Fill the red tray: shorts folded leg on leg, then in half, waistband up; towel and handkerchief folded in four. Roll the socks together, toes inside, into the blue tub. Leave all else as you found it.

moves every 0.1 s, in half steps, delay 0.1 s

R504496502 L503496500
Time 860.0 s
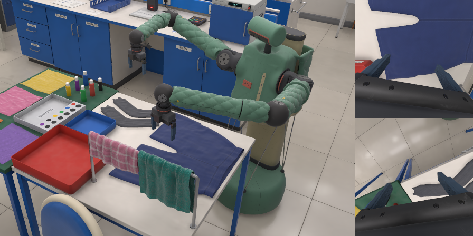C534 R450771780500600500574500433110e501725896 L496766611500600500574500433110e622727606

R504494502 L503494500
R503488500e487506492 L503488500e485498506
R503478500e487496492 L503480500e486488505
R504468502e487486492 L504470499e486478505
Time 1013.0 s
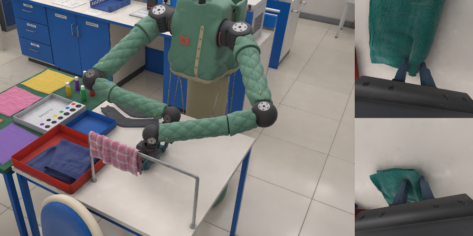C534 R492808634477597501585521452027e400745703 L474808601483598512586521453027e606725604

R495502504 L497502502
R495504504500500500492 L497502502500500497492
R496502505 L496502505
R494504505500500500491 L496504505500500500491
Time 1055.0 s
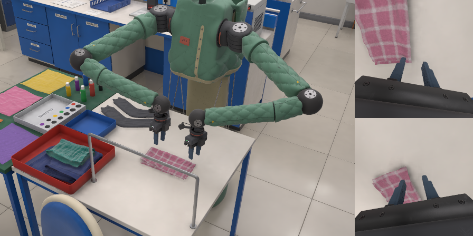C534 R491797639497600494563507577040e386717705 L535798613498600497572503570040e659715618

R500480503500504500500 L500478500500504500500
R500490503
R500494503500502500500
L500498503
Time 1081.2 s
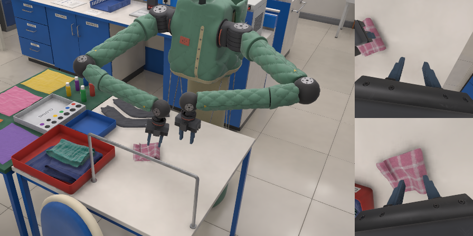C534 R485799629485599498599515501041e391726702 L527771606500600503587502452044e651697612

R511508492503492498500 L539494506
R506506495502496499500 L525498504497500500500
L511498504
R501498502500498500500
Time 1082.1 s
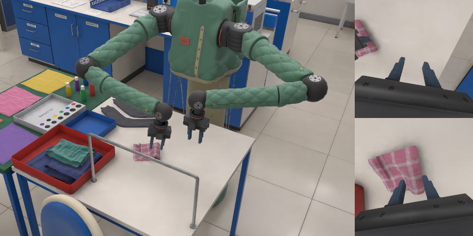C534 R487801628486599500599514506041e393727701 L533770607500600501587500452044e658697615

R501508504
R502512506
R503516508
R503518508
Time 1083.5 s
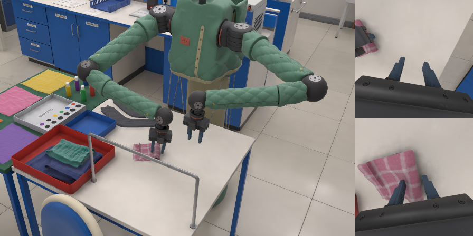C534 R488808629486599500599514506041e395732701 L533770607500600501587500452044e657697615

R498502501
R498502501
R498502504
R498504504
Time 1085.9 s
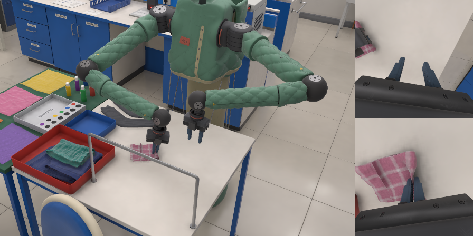C534 R485810629486599500599514506004e393732703 L533770607500600501587500452044e657697615

R497500502
R497502502
hold
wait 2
R497492502
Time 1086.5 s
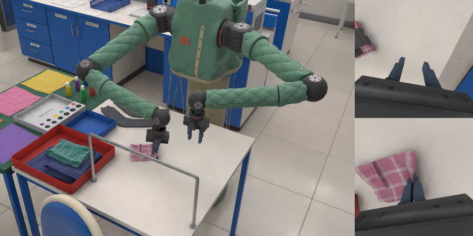C534 R485810629486599500599514506004e393732703 L533770607500600501587500452044e657697615

R497488502
R496478501500500500495
R494468502
R490458503
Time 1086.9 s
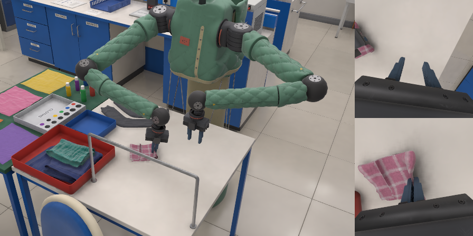C534 R484806629486599500599514506003e392730704 L533770607500600501587500451044e657697615

R485456504
R481456502
R480458503
R477458502e486476505
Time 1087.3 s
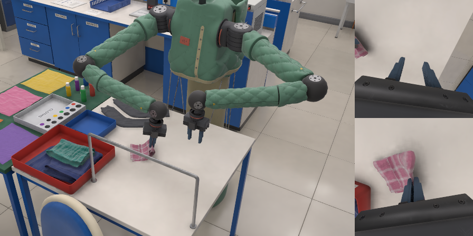C534 R480797629486599500599514506003e389726705 L533770607500600501587500452044e657697615

R476456501e486474505
R477458502e488480507
R477458502498502501500e489482506
R477458502e491482504
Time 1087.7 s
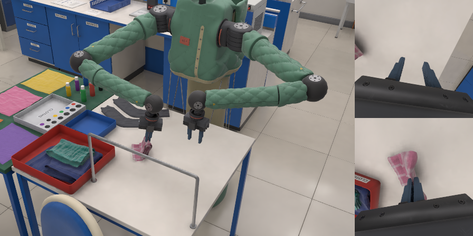C534 R475789629486599500599514505003e385720707 L533770607500600501587500452044e658697615

R477458502500504503500e493476500
R477458502499506506500e494478499
R477458502499506506500e494482502
R478458501501504504500e494484502
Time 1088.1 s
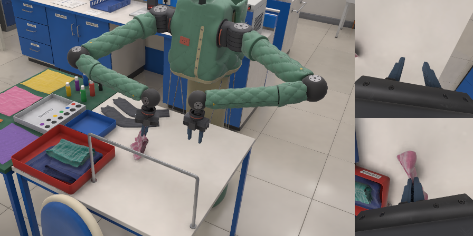C534 R470780629483599500598517502003e382715709 L533770607500600501587500452044e658697615

R477458502501504504500e494476499
R478464504498504504500e496482501
R482468503498504504500e497484500
R487476502e502490496
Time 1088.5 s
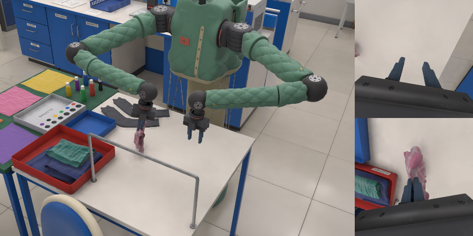C534 R466773629480598500598520499003e380710710 L533770607500600501587500452044e658697615

R491482502500502503500
R495490504
hold
hold
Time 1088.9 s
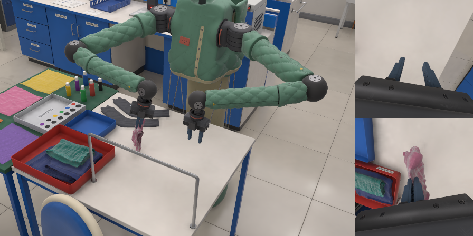C534 R465771629479598500598521498003e380708710 L533770607500600501587500452044e658697615

hold
hold
hold
hold
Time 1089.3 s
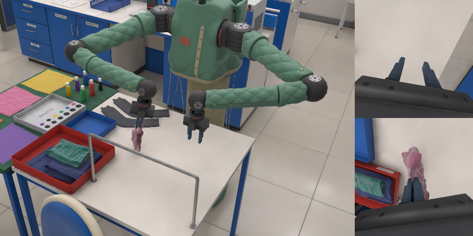C534 R465771629479598500598521498003e380708710 L533770607500600501587500452044e658697615

R498496504
hold
hold
hold
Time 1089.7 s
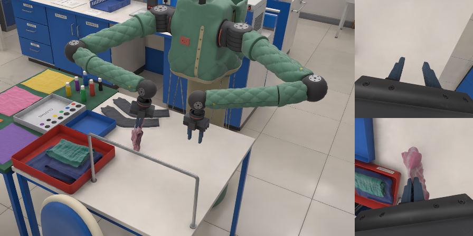C534 R465770629479598500598521498003e380708710 L533770607500600501587500452044e658697615

hold
hold
hold
hold
R491494502
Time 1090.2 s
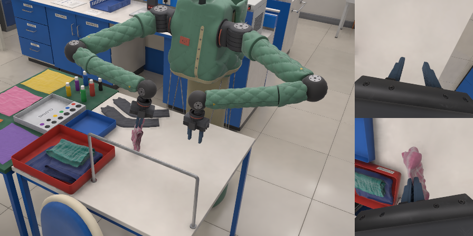C534 R465770629479598500598521498003e380708710 L533770607500600501587500452044e658697615

R483490500500502500500
R471486501501506502500
R461482501500506503500
R451478501500506503500
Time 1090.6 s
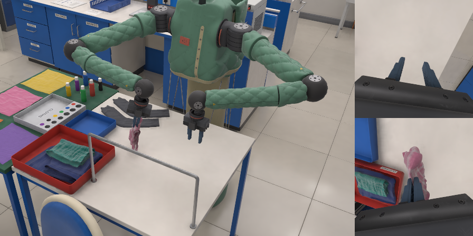C534 R459768629478598501597522495003e377707713 L533770607500600501587500452044e658697615

R446476501501508504500
R441476501501510504500
R441478501501510504500
R444480502501508504500
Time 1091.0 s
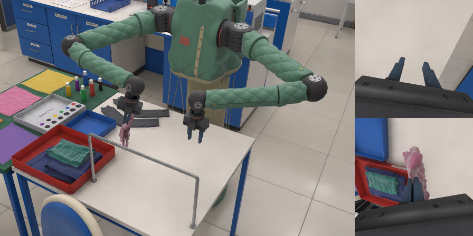C534 R447764628476597503596525489003e373704718 L533770607500600501587500452044e658697615

R441478501501508504500e488484517
R441480501501508504500e488484517
R438482501501510504500e489488516
R441488501501510504500
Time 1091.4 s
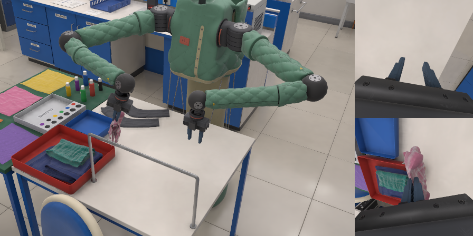C534 R434760628473596505595528483003e370700724 L533771607500600501587500452044e658697615

R441488501501508504500
R441492501501508504500
R441494501499508506500
R441496501499508506500
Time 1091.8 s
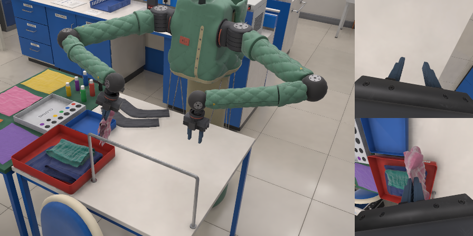C534 R422759628470595508593531478003e367699728 L533770607500600501587500452044e658697615

R440496502502508506500
R440498502502508506500e498496504
R440498500502508506500e496490505
R440496500502508506500
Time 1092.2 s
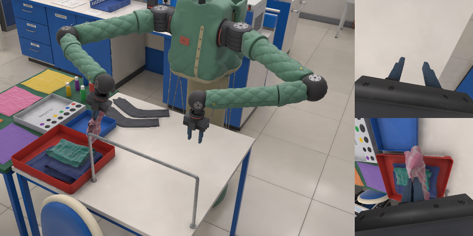C534 R409759628467594511590535473003e365697732 L533770607500600501587500452044e658697615

R440498502502508506500
R438496501502508506500
R438498501502508506500
R438498501500506507500
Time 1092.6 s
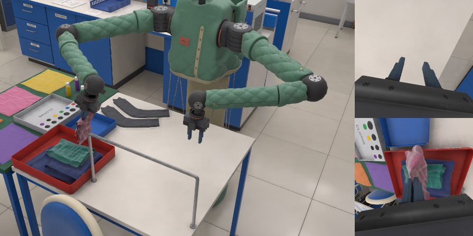C534 R396759627464592515586539468003e364696735 L533770607500600501587500452044e658697615

R440498502500506507500
R438496504502508506500
R438496504501508504500e502496493
R442498503501508504500
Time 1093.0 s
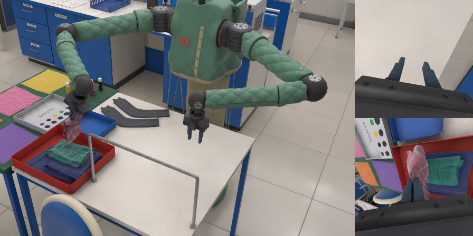C534 R383759628461590518583543464003e362695737 L533770607500600501587500452044e658697615

R440498502502508506500
R442498503503506508500
R439498505503506508500
R435502506503506510500
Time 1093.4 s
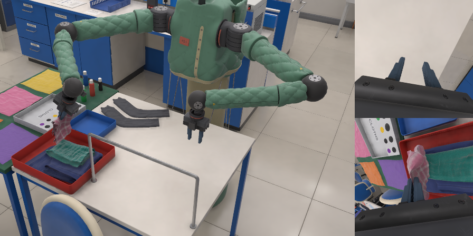C534 R368759628457588522578548461003e362695738 L533770607500600501587500452044e658697615

R432510508505504514500e508500481
R436518508506504515500
R449522505505504514500
R474532502506502511500
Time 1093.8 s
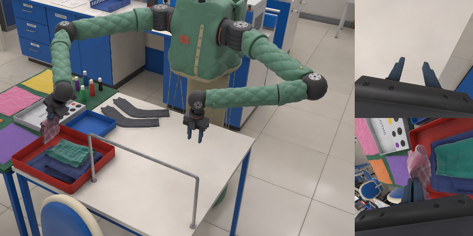C534 R357764629451583527573556460003e362695738 L533771607500600501587500452044e658696615

R502532496504500509500
R523542491503500508500
R532548486
R537546483500500500500e525530454
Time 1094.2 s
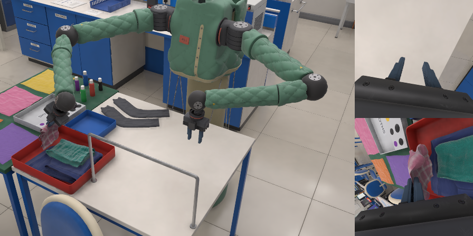C534 R360773626447579530570561462003e365700732 L533770607500600501587500452044e658696615

R538542484498500497500e523526458
R540536483496500495500
R542532479495500494500
R545532479496500491500
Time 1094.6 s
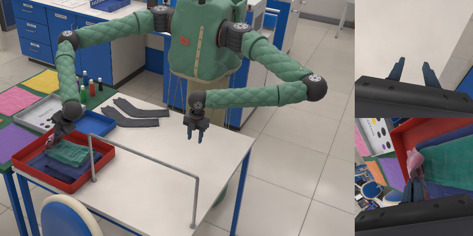C534 R368782622449581528571558461003e368704727 L533770607500600501587500452044e658697615

R545530479496500491500
R545530479494500489500
R546530478492500486500e521528475
R546526478491500484500e519522476
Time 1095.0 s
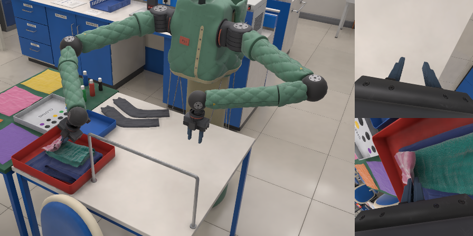C534 R378788617456586525576550459003e371709723 L533771607500600501587500452044e658697615

R545524479491500484500
R540520480491500484500
R537516483491500484500
R526508488492500486500
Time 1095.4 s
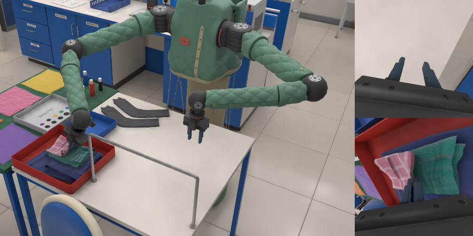C534 R387793612466592519581539456003e373713721 L533770607500600501587500452044e658697615

R518506491494500489500
hold
hold
R500496503
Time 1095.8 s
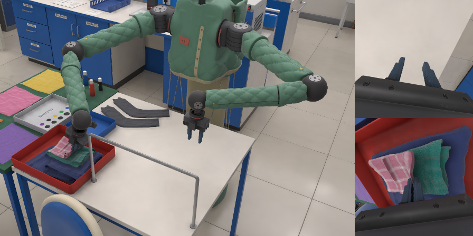C534 R389794610470594517583534455003e373715721 L533770607500600501587500452044e658697615

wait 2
R500498503498500497500
R501500502495500494500
R500502503494502492500
R501502504492502489510
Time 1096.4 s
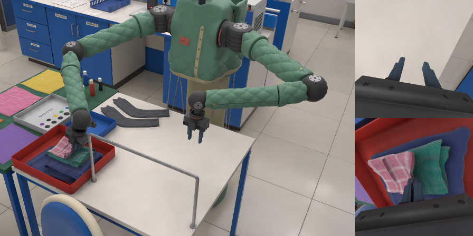C534 R390795610473595515583531454003e373716723 L533770607500600501587500452044e658697615

R502502503491500484506
R504500502490500483529
R506498498488500481500
R504496499488500481531
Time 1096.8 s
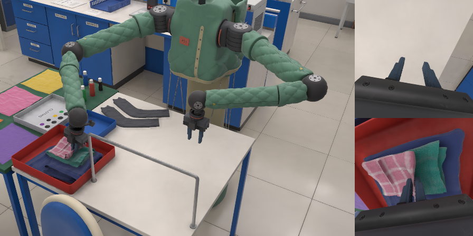C534 R390795610484598509586518452024e370718728 L533770607500600501587500452044e658697615

R504492499491500484500
R504488502492500486500e500506503
R501476502493500488500
R498468504494500489500
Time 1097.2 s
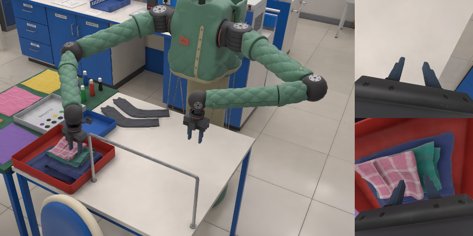C534 R391793610496600501587504451044e368719732 L533770607500600501587500452044e658697615

R498470504497500492500
R498478504
R495482506499500498500
R490482510
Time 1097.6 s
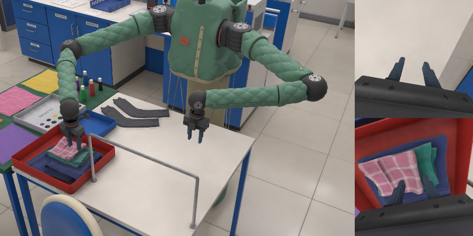C534 R391789610500600500587500451044e367718734 L533770607500600501587500452044e658697615

R485484514
R485484516
R482486519
R477488519
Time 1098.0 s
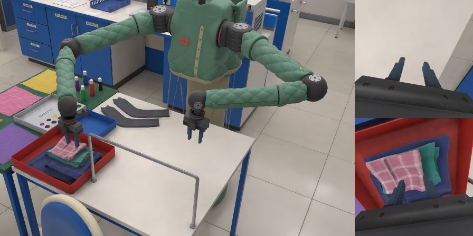C534 R388786612500600500587500451044e365716738 L533770607500600501587500452044e658697615

R474490522
R472490523e496496508
R474492522e496494505
R475494521
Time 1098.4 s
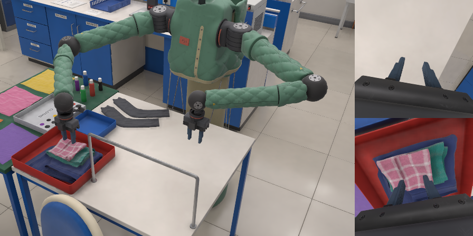C534 R381784617500600500587500451044e363714743 L533770607500600501587500452044e658697615

R480496517
R487496512
hold
R498498504
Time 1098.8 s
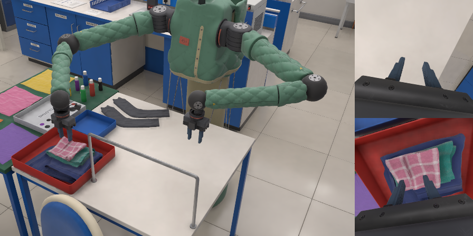C534 R379784619500600500587500451044e361714745 L533770607500600501587500452044e658697615

hold
hold
R502500506499500498500
R502502509498500497495
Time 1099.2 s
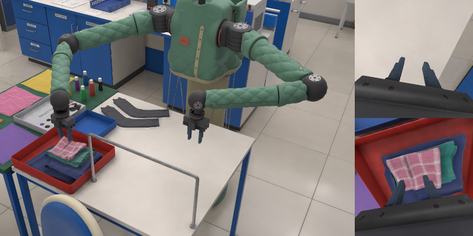C534 R378784619500600500587500451044e361714746 L533770607500600501587500452044e658697615

R501506514498500497500
R500510517498500494492
R502514519496500491500
R502518519494500492495
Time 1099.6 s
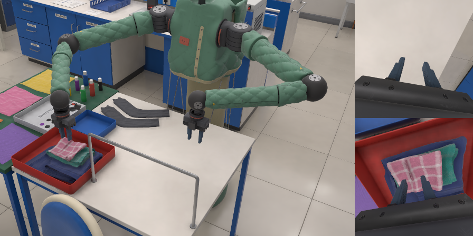C534 R379786622504600498587496451033e360716750 L533770607500600501587500452044e658697615

R502520519494498492500
R504520515496498491500
R503520510497500492500
R502520506498500494500
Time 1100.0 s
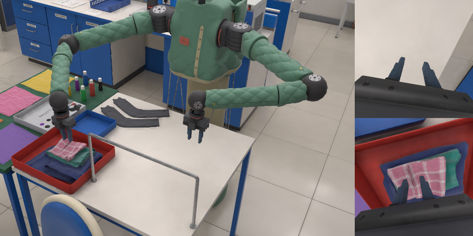C534 R379791625510599494587488452028e360720754 L533770607500600501587500452044e658697615

R502522506498500497500
R502518503499500498497
R502510503
R501506502
